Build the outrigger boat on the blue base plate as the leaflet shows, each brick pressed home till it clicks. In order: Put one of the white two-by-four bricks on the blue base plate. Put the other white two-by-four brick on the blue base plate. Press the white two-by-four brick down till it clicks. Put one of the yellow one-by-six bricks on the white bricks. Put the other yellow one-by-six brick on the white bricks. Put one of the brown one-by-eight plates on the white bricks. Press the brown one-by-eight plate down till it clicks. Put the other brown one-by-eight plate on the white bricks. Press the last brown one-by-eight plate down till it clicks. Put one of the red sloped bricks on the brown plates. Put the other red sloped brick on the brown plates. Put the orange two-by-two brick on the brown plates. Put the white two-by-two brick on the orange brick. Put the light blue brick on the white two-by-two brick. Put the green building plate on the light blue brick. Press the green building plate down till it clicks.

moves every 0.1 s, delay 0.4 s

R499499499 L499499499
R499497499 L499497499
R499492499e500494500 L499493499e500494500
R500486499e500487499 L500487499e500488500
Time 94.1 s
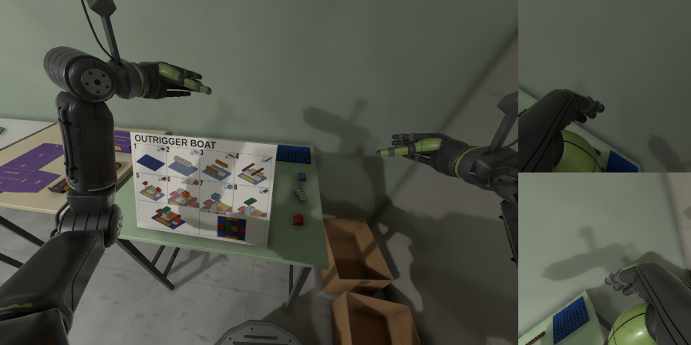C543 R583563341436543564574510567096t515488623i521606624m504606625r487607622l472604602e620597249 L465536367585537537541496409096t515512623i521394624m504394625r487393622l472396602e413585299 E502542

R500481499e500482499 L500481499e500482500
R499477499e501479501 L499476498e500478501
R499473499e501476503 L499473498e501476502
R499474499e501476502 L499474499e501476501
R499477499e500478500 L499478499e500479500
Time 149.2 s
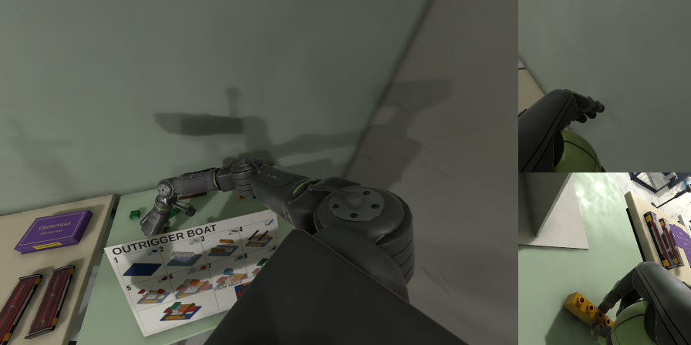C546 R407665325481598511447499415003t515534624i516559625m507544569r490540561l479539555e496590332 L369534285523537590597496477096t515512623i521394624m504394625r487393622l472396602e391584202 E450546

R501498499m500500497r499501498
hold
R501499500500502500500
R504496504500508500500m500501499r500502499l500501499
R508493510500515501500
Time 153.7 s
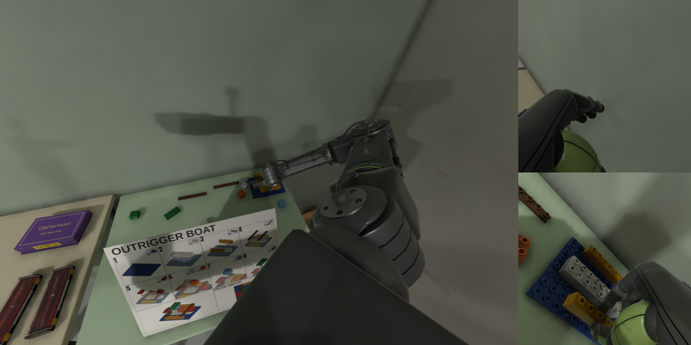C546 R512657379521598506477499597003t515534624i516559625m507545563r490543556l478542551e571567340 L369534285523537590597496477096t515512623i521394624m504394625r487393622l472396602e390584202 E450546

hold
R500498499
hold
R500500499
R499507499500499500500
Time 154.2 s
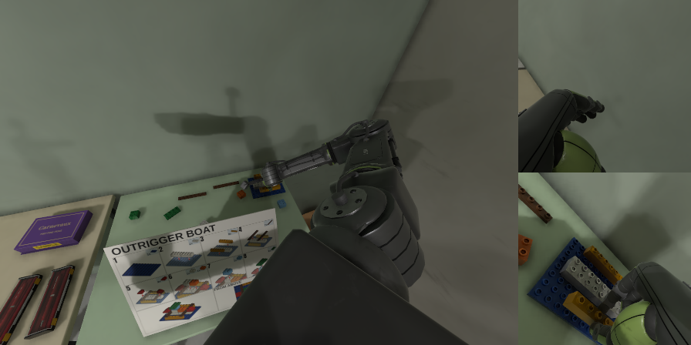C546 R512657379521598506477499597003t515534624i516559625m507545563r490543556l478542551e571568340 L369534285523537590597496477096t515512623i521394624m504394625r487393622l472396602e390584202 E450546

R499514499
R500513499499499500500
R500508499
R500504498
R500502499501500500500
R500501499
R500501499
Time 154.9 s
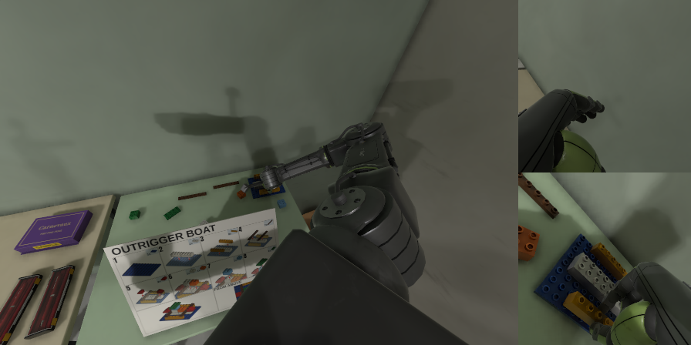C546 R511663379521598505475500597003t515534624i516559625m507545563r490543556l478542551e569570340 L369534285523537590597496477096t515512623i521394624m504394625r487393622l472396602e390584202 E450546

hold
hold
R501501498500501500500
R501500498500502500500
hold
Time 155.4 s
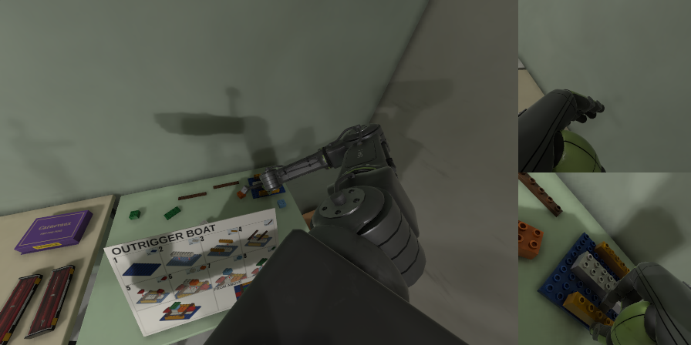C546 R511664379521598506475499597003t515534624i516559625m507545563r490543556l478542551e568571341 L369534285523537590597496477096t515512623i521394624m504394625r487393622l472396602e390584202 E450546

hold
hold
R501500497500501500500
R501500497500502500500
hold
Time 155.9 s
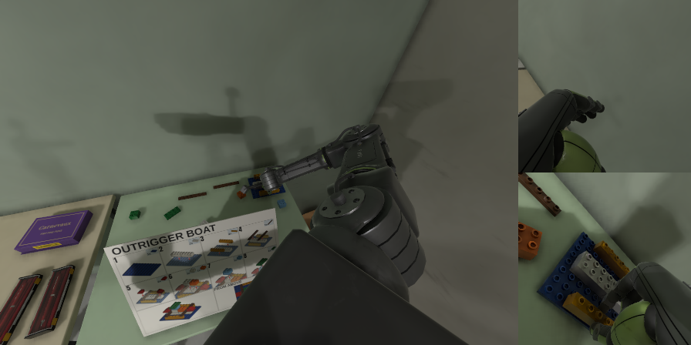C546 R511664379521598506477499597003t515534624i516559625m507545563r490543556l478542551e568571341 L368534285523537590597496477096t515512623i521394624m504394625r487393622l472396602e390584202 E450546

hold
hold
R500503498t503519493i503480492m500500501r500500501l501499501
R500505498t504527489i505473488
R500507498t504528488i505473487e495502502
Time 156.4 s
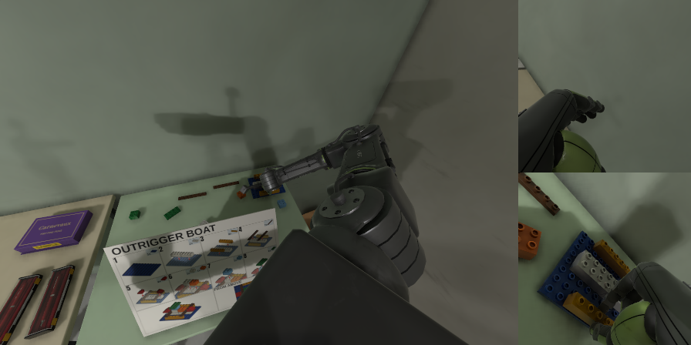C546 R511664378521598505479499598003t515534624i516559625m507545563r490543556l478542551e568571341 L369534285523537590597496477096t515512623i521394624m504394625r487393622l472396602e390584202 E450546

R500509498i506472487
R500511498m500500499r500500499
R501511498t505526489l500501499
R501511497t504527488
hold
hold
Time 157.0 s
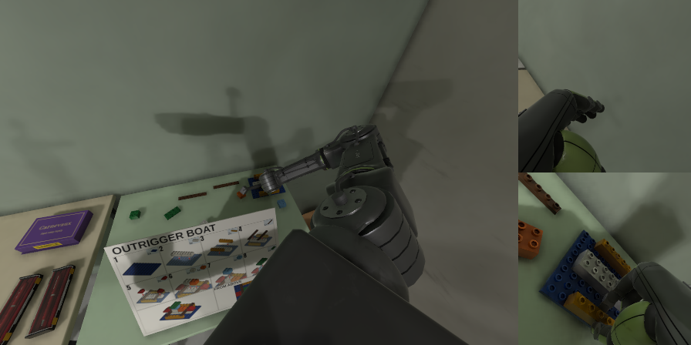C546 R511666379521598506479499598002t514535624i516559625m507545563r490543557l478541551e567572342 L368534285523537590597496477096t515512623i521394624m504394625r487393622l472396602e390584203 E450546

hold
hold
R502506496t504520492i504479491
R503504496t501507498i501492498
R503501496t500498500i500501500
R503499495t500496500i500502499
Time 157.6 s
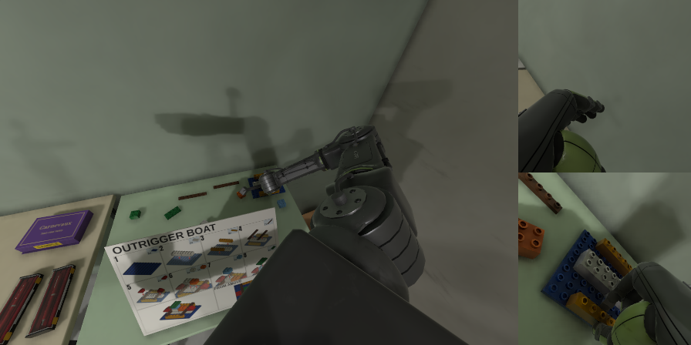C546 R511666379521598506479498598002t513535623i516559625m507545562r490543556l478542551e566573342 L368535285523537590597496477096t515512623i521394624m504394625r487393622l472396602e390584203 E450546

R503495496t500494500i500504499
R501491497t501489501i500509500m500499505r500498504l500498504
R500486498m500499504r500499504l500499503
R500483499t502494501m499499509r500498507l501498506
R500482500r500499504l501500503
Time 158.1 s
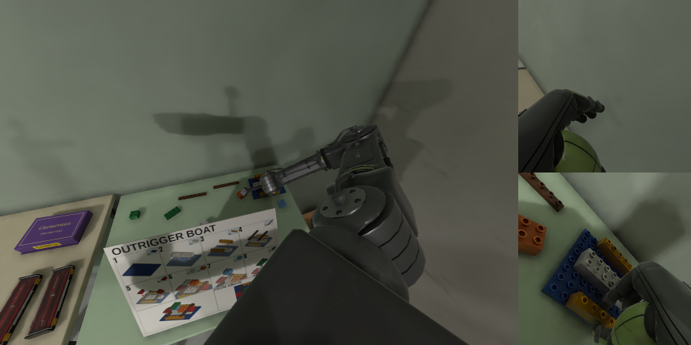C546 R512665377521598505479500598007t513532623i516563625m507545562r490543556l478542551e568571341 L369534285523537590597496477096t515512623i521394624m504394625r487393622l472396602e390584202 E450546

R500484499t501500500m499500506r500500504l500500503
R500489499i499499500m500500502r500500502l500500502
Rm500500502r500500502
Ri500499500r500500502
Rr500500502l500500501
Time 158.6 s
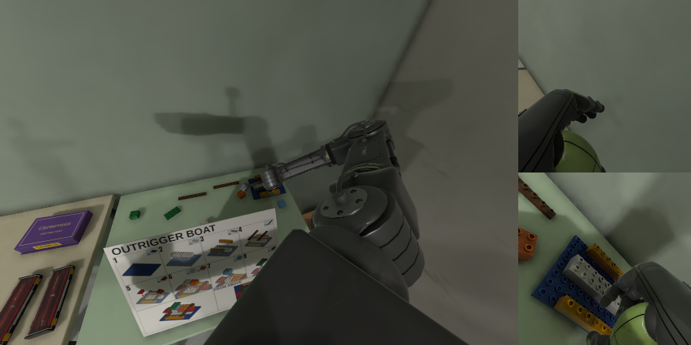C546 R512658377521598505479499598019t515523624i515571626m506543572r490541563l478540556e571567340 L369534285523537590597496477096t515512623i521394624m504394625r487393622l472396602e390584202 E450546

hold
Rt500496501i499505501
Rt500486502i499516501r500499500
Rt500474501i500527500l501499501
Rt500470498i500528497
Rt500478497i501519497
Rt500488497
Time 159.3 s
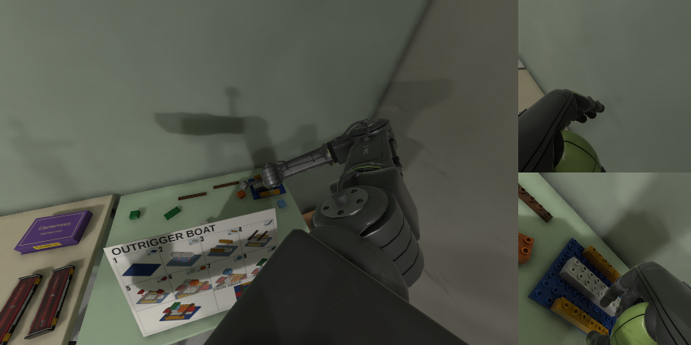C546 R512657377521598505479499598022t515521625i515574626m506543574r490541566l478540559e571567340 L369534285523537590597496477096t515512623i521394624m504394625r487393622l472396602e390584202 E450546

hold
hold
R497495500500500501500t500505501i499495501
R493491501499499502500t500515501i499488501
R486490502499499503500t501516500i500488501
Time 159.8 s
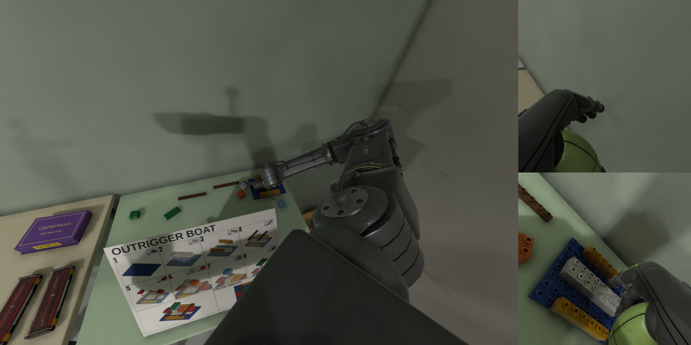C546 R512657377521598505479499598070t515489623i515604624m506543574r490540566l479539560e571567340 L369534285523537590597496477096t515512623i521394624m504394625r487393622l472396602e390584202 E450546

R481491504500500503500t500513496i500493499
R478493505500499503500t500510490i500493491
R477495505499499503500t500511484i500491485
R477497504t501509486i501490483
R478498504500500502500t501511491i502490489
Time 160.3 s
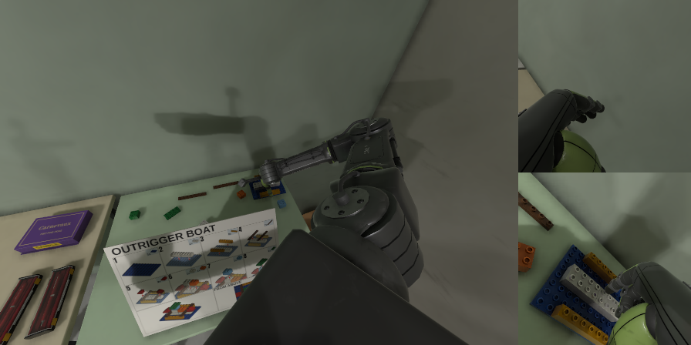C546 R507654378517598504478500597049t515503624i515591626m506543574r490540566l479539560e569567341 L369534285523537590597496477096t515512623i521394624m504394625r487393622l472396602e390584202 E450546

R477499505500499503500t501510497i502489496
R477499505t500505499i500496500
R477499504500499502500t500504499i500498499m500500499r500500499l500500499e483506505
R477500504499499503500t500499500i500496500m500501500r499500500l501500500e482505505
R477501505t501500500l500500501
